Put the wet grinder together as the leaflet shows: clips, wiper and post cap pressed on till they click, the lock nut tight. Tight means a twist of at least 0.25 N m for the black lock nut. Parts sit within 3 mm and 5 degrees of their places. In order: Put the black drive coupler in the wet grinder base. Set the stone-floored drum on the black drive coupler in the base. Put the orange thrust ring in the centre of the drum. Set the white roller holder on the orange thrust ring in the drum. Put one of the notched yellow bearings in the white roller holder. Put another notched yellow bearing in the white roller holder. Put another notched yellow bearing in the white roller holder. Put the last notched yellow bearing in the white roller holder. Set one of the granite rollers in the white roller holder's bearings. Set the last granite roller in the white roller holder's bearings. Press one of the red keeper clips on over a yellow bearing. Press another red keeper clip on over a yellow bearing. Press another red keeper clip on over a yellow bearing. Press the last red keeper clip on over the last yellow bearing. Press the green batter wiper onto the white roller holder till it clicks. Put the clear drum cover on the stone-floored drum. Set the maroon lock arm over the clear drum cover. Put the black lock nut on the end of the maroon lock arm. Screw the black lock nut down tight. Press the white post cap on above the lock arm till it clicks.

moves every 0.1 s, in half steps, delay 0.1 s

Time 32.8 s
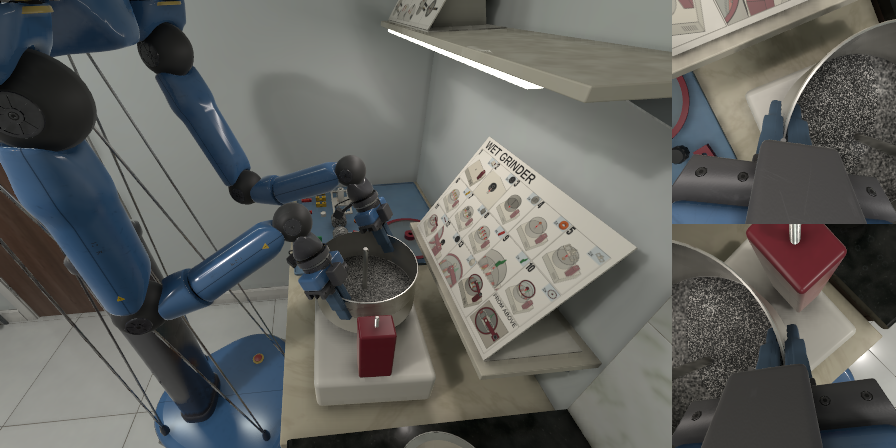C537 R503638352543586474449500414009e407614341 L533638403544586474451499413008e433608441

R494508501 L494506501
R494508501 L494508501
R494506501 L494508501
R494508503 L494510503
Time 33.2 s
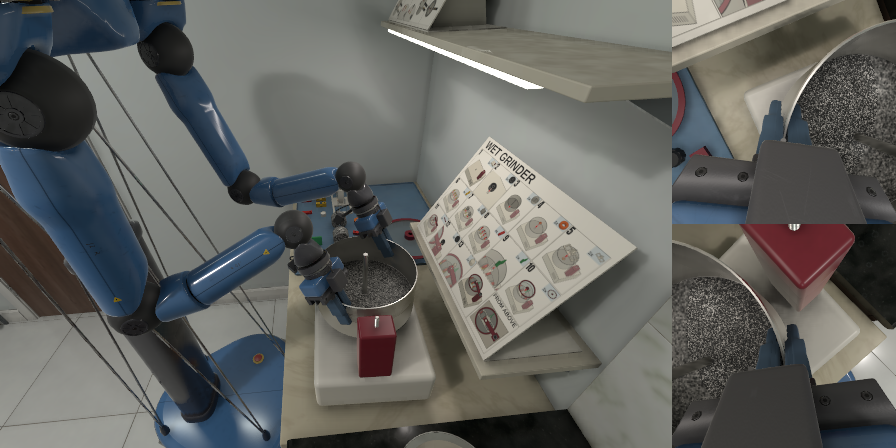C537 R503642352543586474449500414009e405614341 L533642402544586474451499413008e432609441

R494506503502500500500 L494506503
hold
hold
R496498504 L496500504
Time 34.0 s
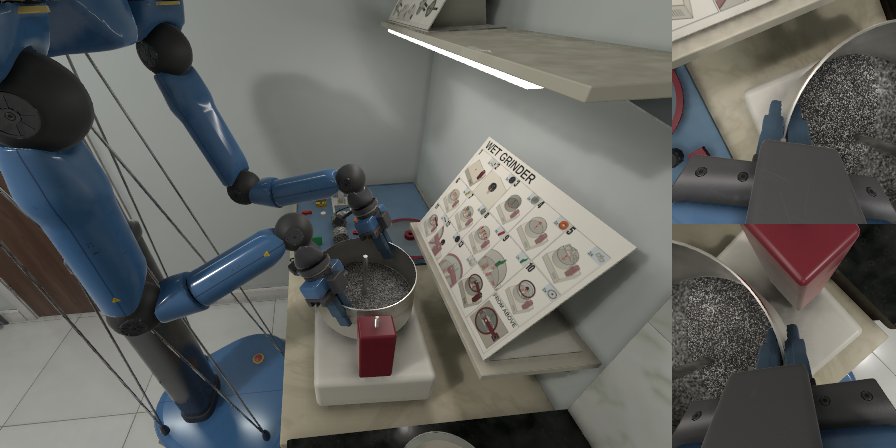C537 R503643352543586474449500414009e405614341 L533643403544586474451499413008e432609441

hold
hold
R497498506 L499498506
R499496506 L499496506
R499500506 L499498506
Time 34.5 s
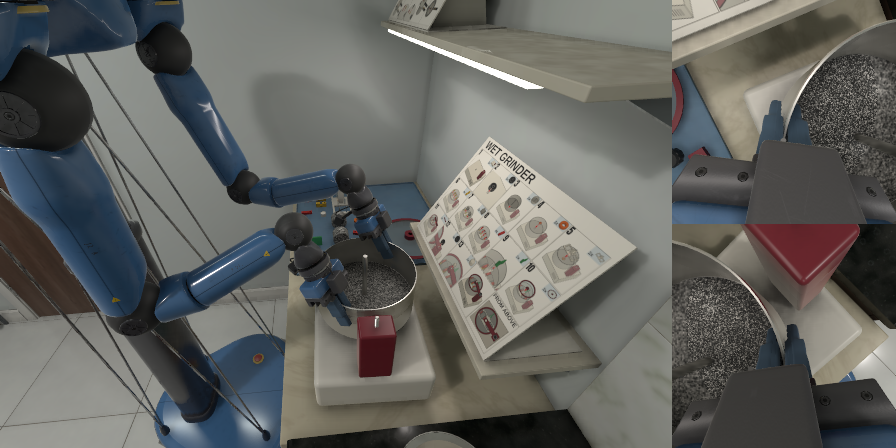C537 R503643352543586474449500414009e405614341 L533643403543586474451499413008e432609441

R497502506 L500500504
R497502506 L500502504
hold
hold
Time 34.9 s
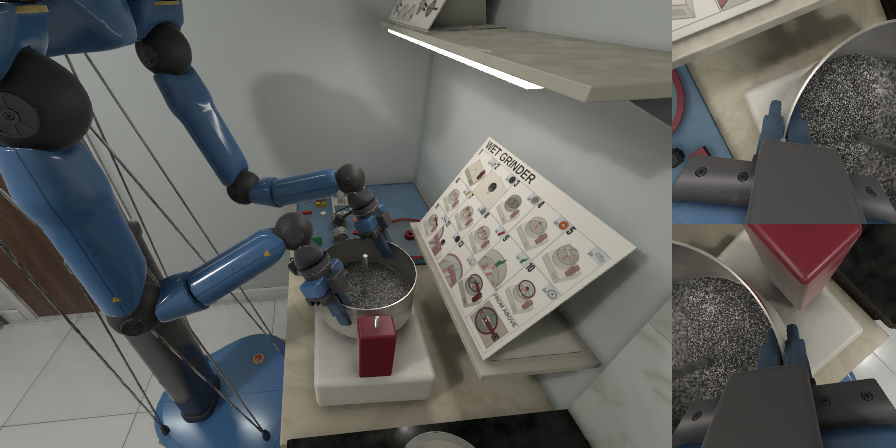C537 R503643352543586474449500414009e406614341 L533643403544586474451499413008e432609441

R502510504500500500517 L502508504502500498518
hold
hold
hold
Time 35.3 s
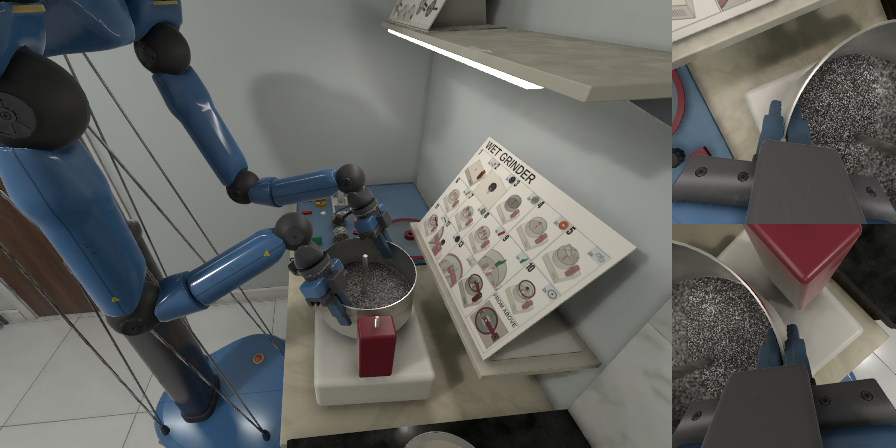C537 R503643352544586474449500414009e406614341 L533643403544586475451499413009e433608441

R500508502500500500500
R498502500
hold
hold
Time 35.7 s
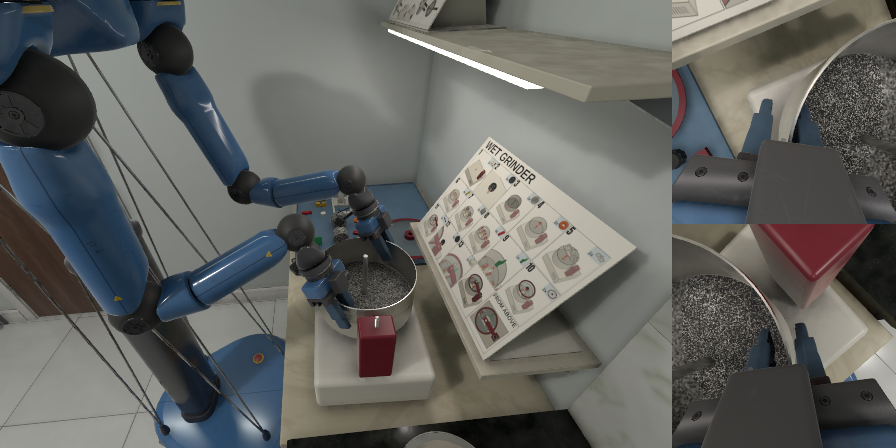C537 R504645353543586475450500414026e406614341 L533644404544586475451500413026e432609442

L498498498
hold
hold
L500498500
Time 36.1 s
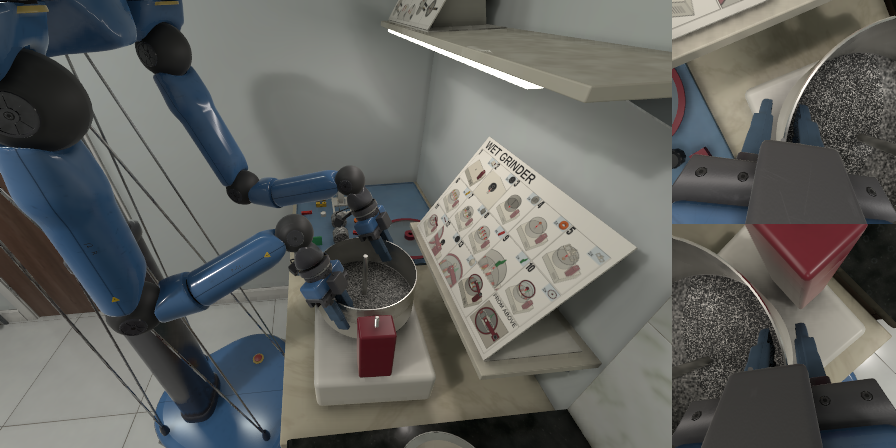C537 R503644353544586475449500414026e405614341 L533644403544586475451500413026e432609441

hold
hold
hold
R498480500 L500474500500500500524
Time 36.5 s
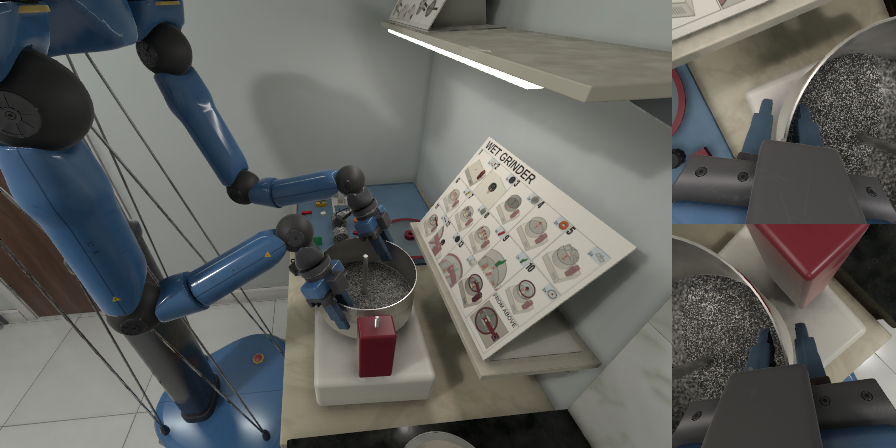C537 R504645353543586475449500414026e405614341 L533644403544586475451500413026e432609441

R498460500 L500444502
R496444500 L502420504500502502500
R490434499500498502500 L503408510
R474440495502496504500 L507418527502504504500
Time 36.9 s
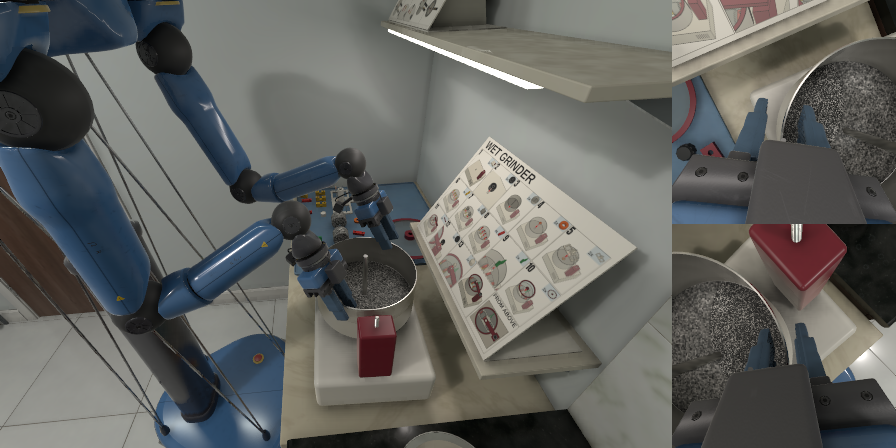C537 R503635353543586475450500414026e407614342 L533630404544586475450500413043e435608441

R459456491503492506500 L508446547505510507500
R443482489505486511500 L511482578509518513500
R431504490506482515500 L510514602512526518500
R429524492508480517500 L505538611518534522500
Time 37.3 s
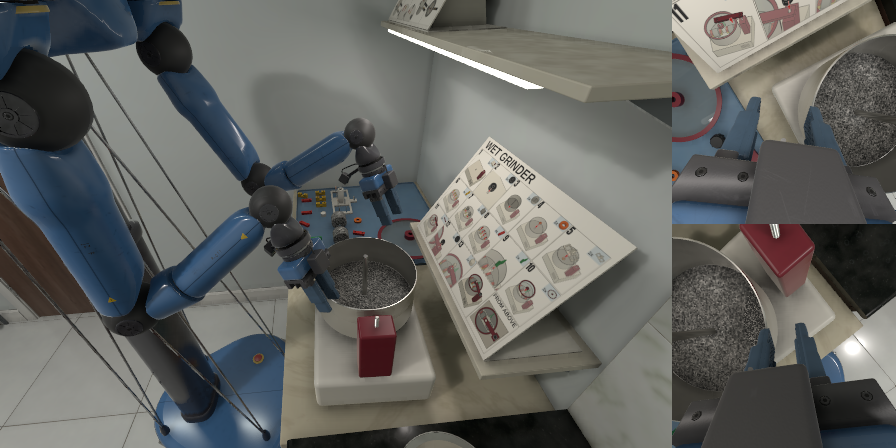C537 R492627351540590481457500410026e404614341 L535622418534591475441500419050e443604443

R432542492508480519500 L500554615523538525500
R438558493506480519500 L496560616527542523500
R442566493504478517500 L490560618530544522500
R444570493504480517500 L484560617534546520500
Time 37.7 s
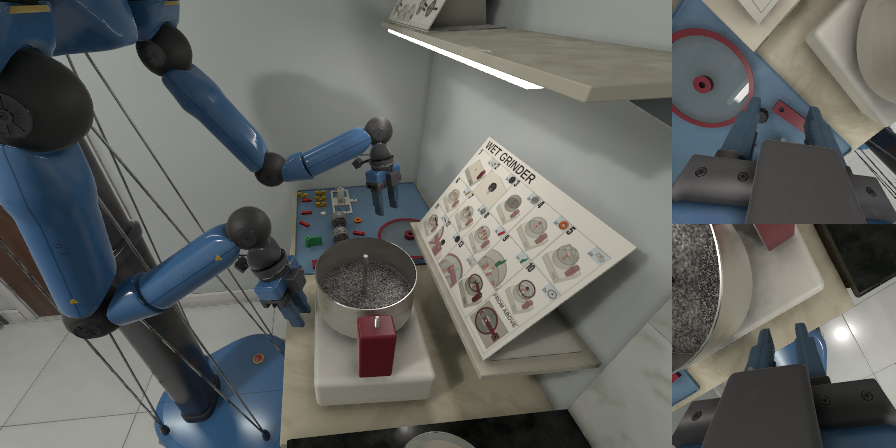C537 R477638349529595492472500404026e390611338 L535634444511598485419500441050e451600451

R444570493504480517500 L480560618538548519500
R444570493502480516500 L478558620541548515500
R444570493502482516500 L476558620541548511500
R444570493502482516500 L472558618539546507500
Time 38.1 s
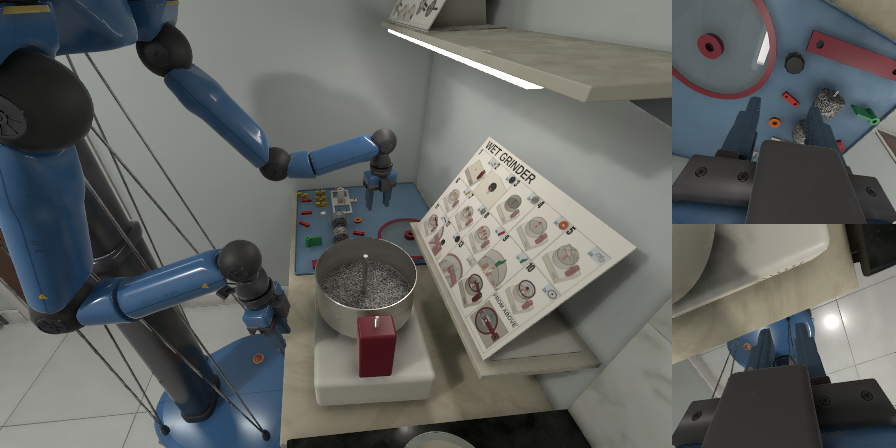C537 R465654348517598498488500401026e378608338 L530647470497599511404500474050e454598455

R444570493500482514500 L468556615538544502500
R446568496500484514500 L463558610534538500500
R446566494501486512500 L461560606530534498500
R448566494501488510500 L463568590525526497500
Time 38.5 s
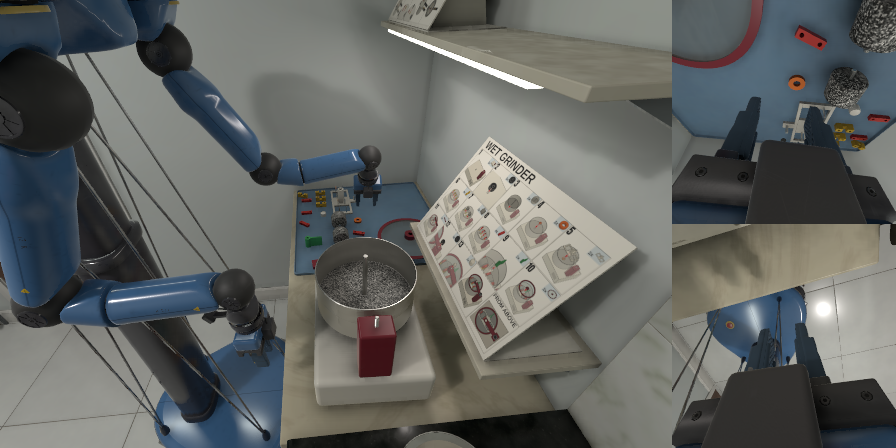C537 R453670346506600500501500400026e371605339 L523660496501593537400499505050e445603458

R452562496499490510500 L470574569517518496500
R460550495499494506500 L481570542510510497500
R472536497500496504500 L492558517
R486518498 L498532504
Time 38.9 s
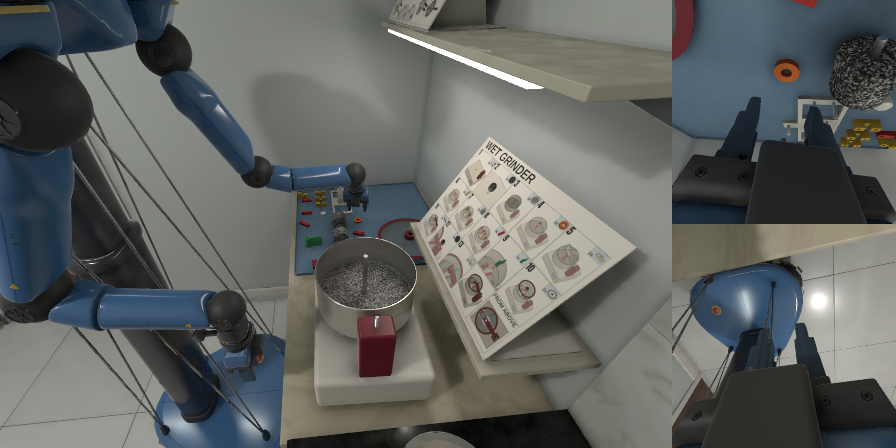C537 R443682345500600500508500400026e367602340 L517676509507589546401499516050e438606460

L500510500
hold
hold
hold
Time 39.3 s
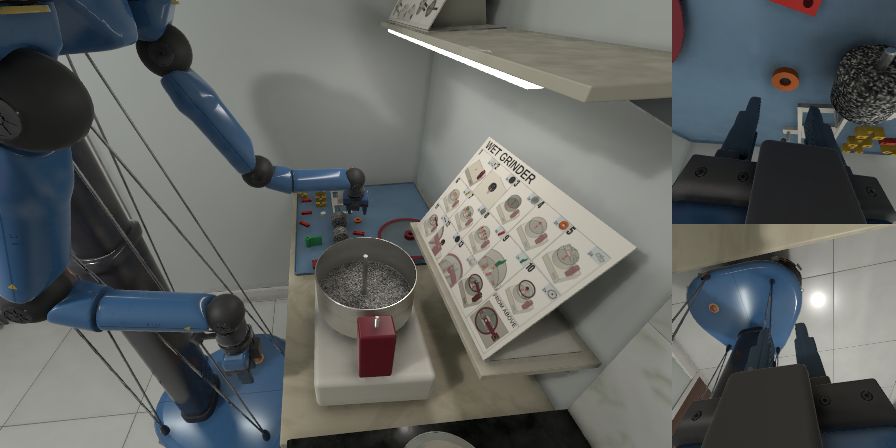C537 R442684345500600500508500400026e366602340 L517679509507588546401500516050e438606461

R500500500
hold
R502500502 L500500500
hold
hold
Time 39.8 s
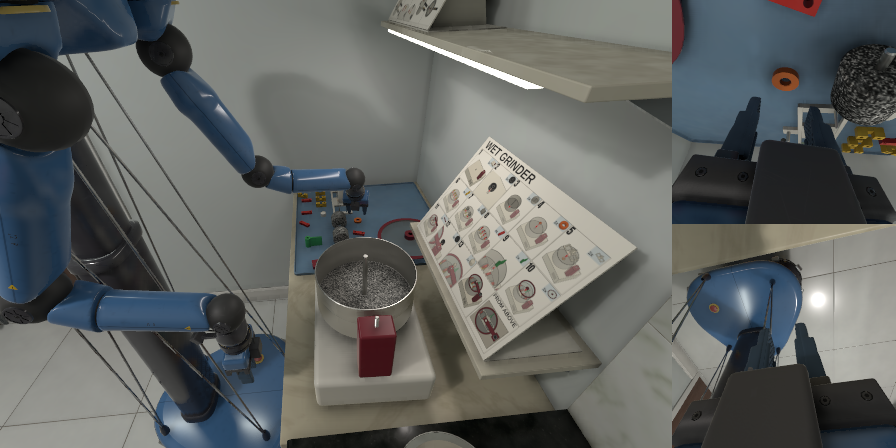C537 R442684345500600500508500400026e366602340 L517679509508588546401500517050e438606461

hold
L502520500
L504540498
L504540498
L504532500
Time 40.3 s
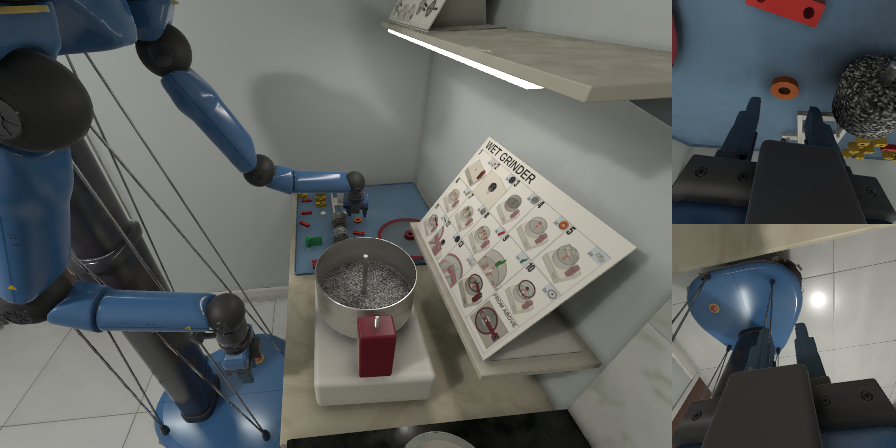C537 R442684345500600500508500400026e366602340 L517682509507588546401500516050e440605461

L500518500
L500504500
hold
hold
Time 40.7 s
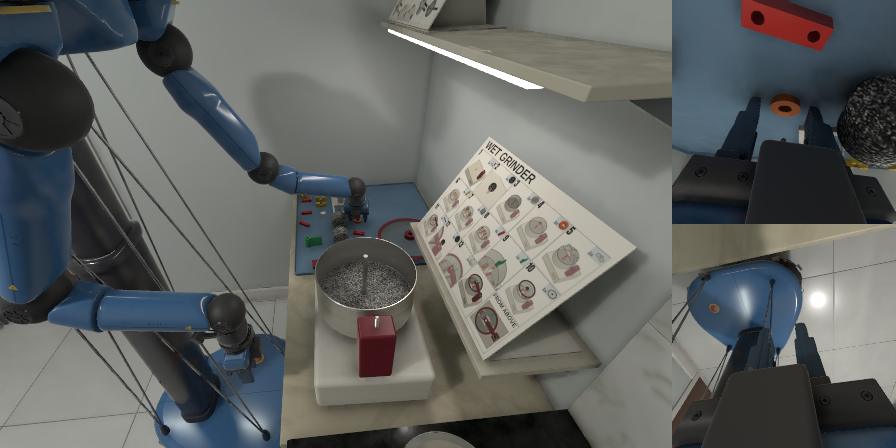C537 R443684345500600500508500400026e366602340 L518688509508588546401500517050e443604462

L500500500500500500460
L500500500500500500460
R500500500 L500500500500500500460
hold
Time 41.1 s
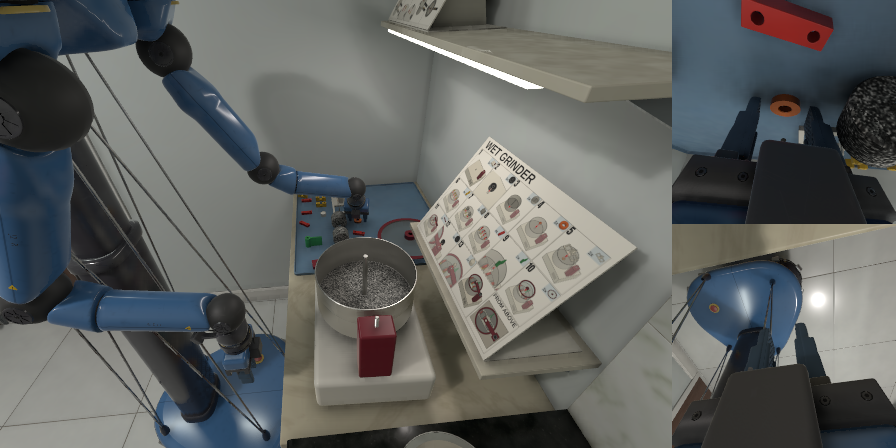C537 R442684345500600500508500400026e366602340 L518688509508588546401500517045e443604462

L498498500500500500462
hold
L500496498
L507478489500502500500
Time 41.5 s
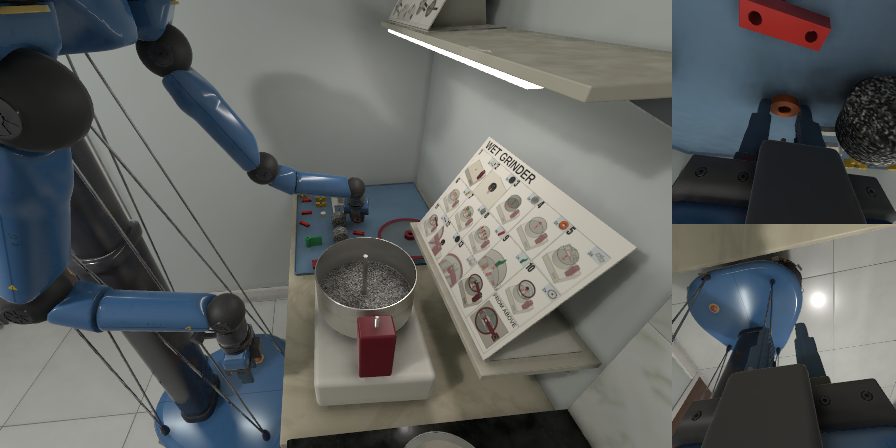C537 R442684345500600500508500400026e366602340 L517688509508588546401500517030e442604462

L513456477
L521442458500504500500
L528436437500508500500
L531438423500512500500
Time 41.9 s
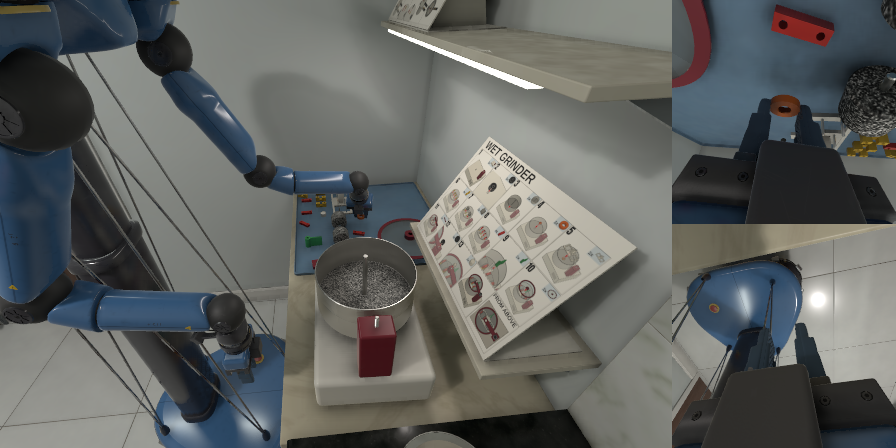C537 R442684346500600500508500400026e366602340 L521677502509588546402500519030e440606459

L532442417500512500500
L530444415500514500500
L526444415500516502500
L523446412500518502500
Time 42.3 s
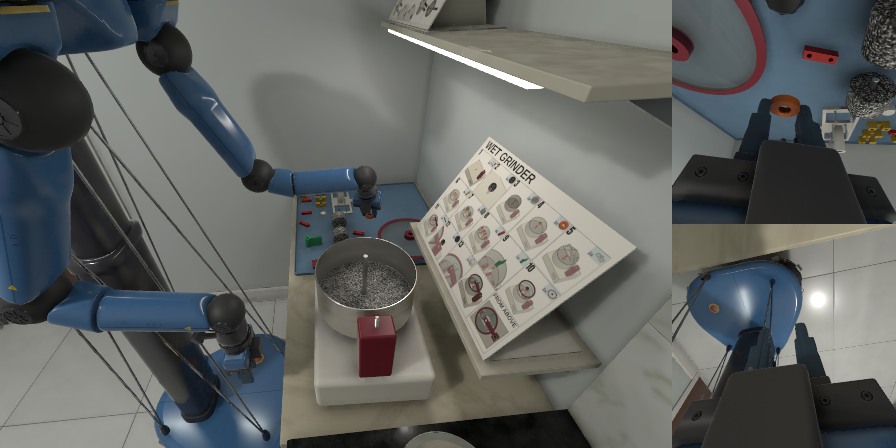C537 R442684345500600500508500400026e366602340 L528664483514588545405500530030e440606453

L521444412500518500500
L517444411500518500500
L515444409500520500500
L511444409500520500500
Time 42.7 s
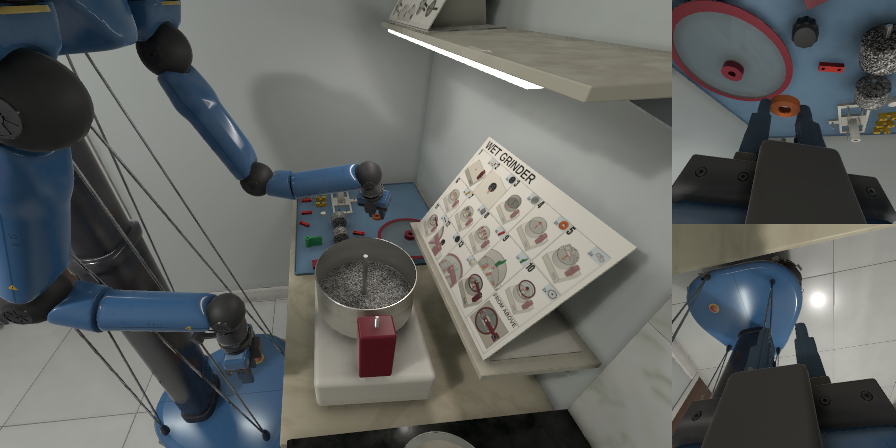C537 R442684345500600500508500400026e366602340 L532652463520588543410500543030e441606447

L507444410498520500500
L503446410498522500500
L499446409500522502500
L495444409500520502500
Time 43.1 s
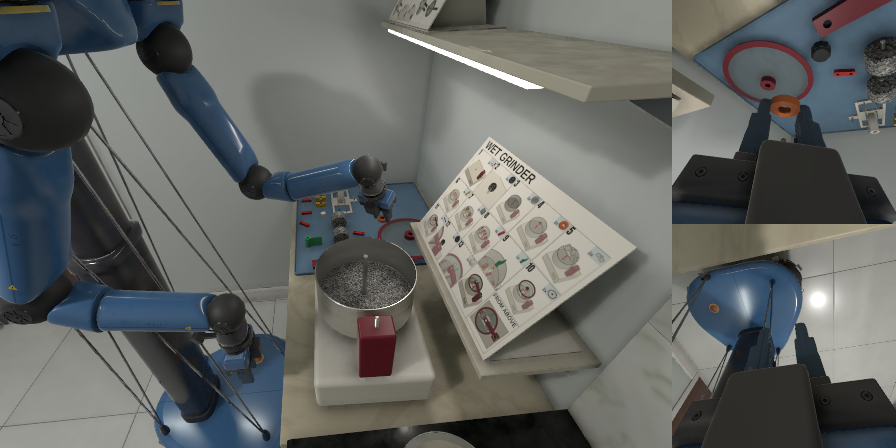C537 R442684345500600500508500400026e366602340 L533641445527588539417500556030e442605441

L491444408500520500500
L487448410500520500500
L485448410500520500500
L481452407500520500500
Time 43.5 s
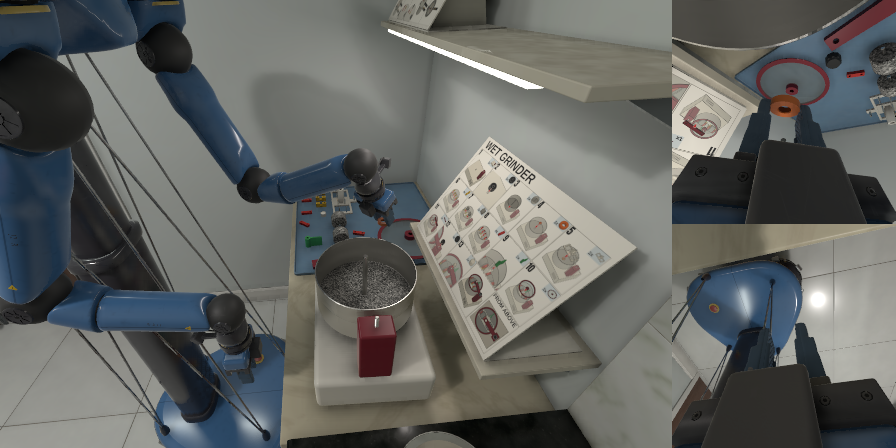C537 R442684345500600500508500400026e366602340 L531627422533588534428500570030e443603433

L475458406500520500500
L471460406500518500500
L467466405500516502500
L461476407498514502500
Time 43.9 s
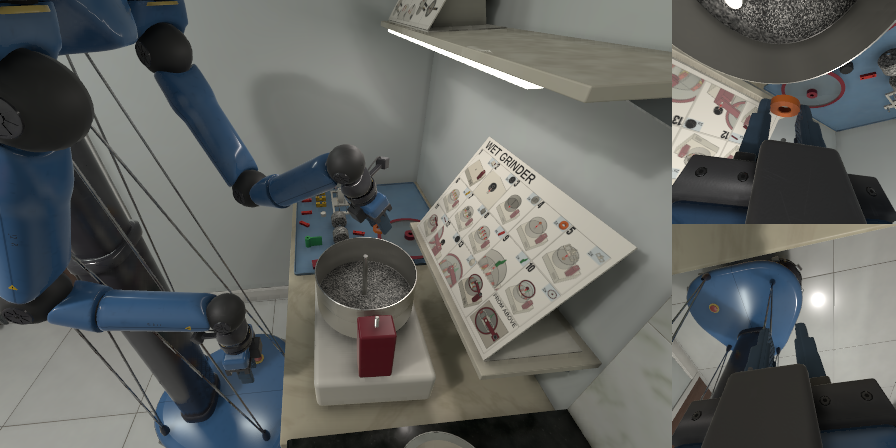C537 R442684345500600500508500400026e366602340 L525617400538588529439499579030e443600425

L458486412498512500500
L464504429500508500500
L474516451500506500500
L487512474
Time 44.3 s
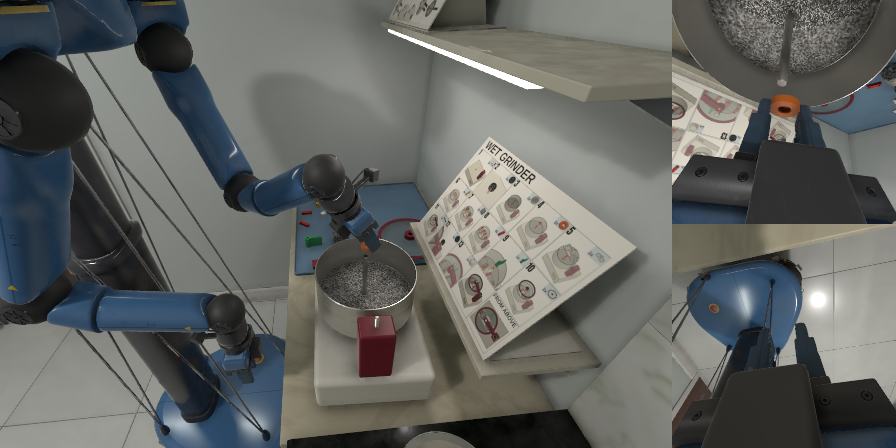C537 R442684345500600500508500400026e366602340 L516616383540588526446499584030e440599417

L497504494
hold
hold
hold
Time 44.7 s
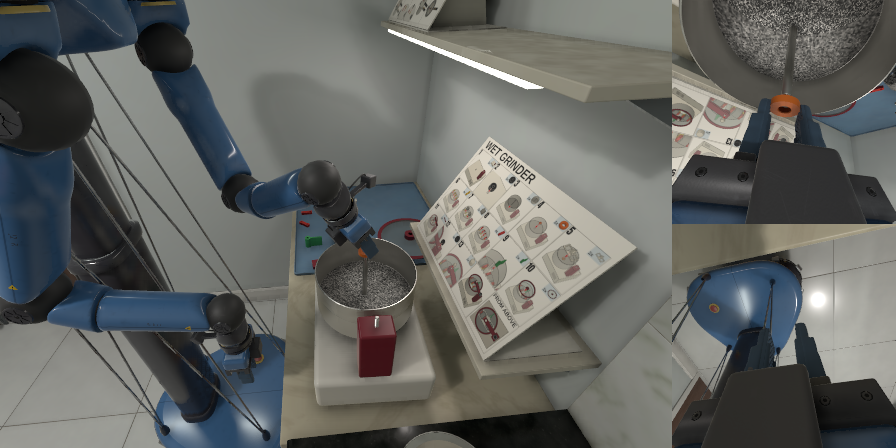C537 R442684345500600500508500400026e366602340 L515617381540588525447500585030e439599416

L502502500
L504504502500500502500
L504508502
L502510500
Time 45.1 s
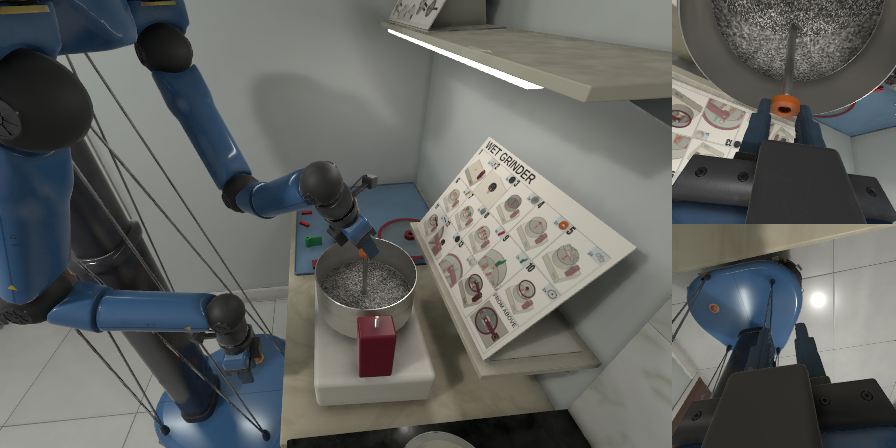C537 R442684345500600500508500400026e366602340 L516618381539588525447500585030e440599416

L500514500
L498520500
L498538500
L500556500
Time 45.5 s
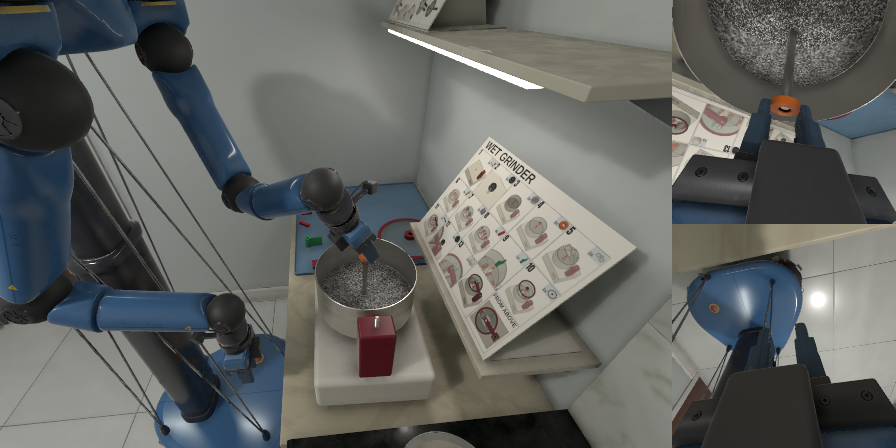C537 R442684345500600500508500400026e366602340 L516622381539588525447500584029e439599417

L502564500
L502564500
L500564500
L500564500
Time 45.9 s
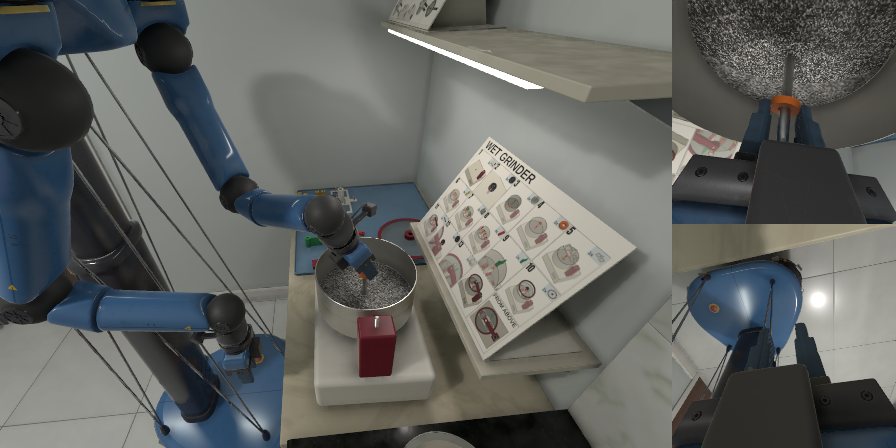C537 R442684345500600500508500400026e366602340 L516636381539588526447499584029e436601419

L500562500
L500560500
L500544500
L500524500
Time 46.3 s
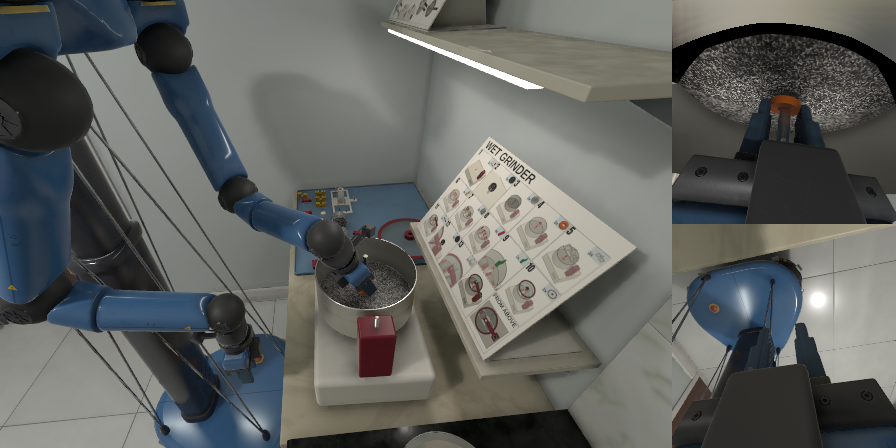C537 R442684345500600500508500400026e366602340 L516650381539588526447499585029e435603420

L500510500
L500506500
hold
hold
